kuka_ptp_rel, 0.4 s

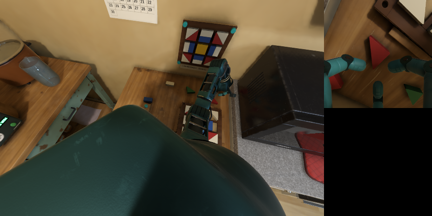R joints -27 44 70 -38 -97 -120, 589 189 54, 0 0 -100, -73 69 0, 40, tips 0 -31 137, 23 14 136, -23 14 136. Torso joints 656. Base. Head 54 62. Camera 68 52 672, 27 37 -89, 81 -59 0

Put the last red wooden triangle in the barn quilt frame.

PTP_REL {A1 1.29, A2 -2.64, A3 1.02, A4 2.51, A5 4.99, A6 -4.36}
GRIP(31.1)
SET_thumb({thumb_x 0.0, thumb_y 2.0, thumb_z 0.0})
SET_index({index_x -0.3, index_y 0.7, index_z -0.4})
SET_middle({middle_x 0.3, middle_y 0.7, middle_z -0.4})
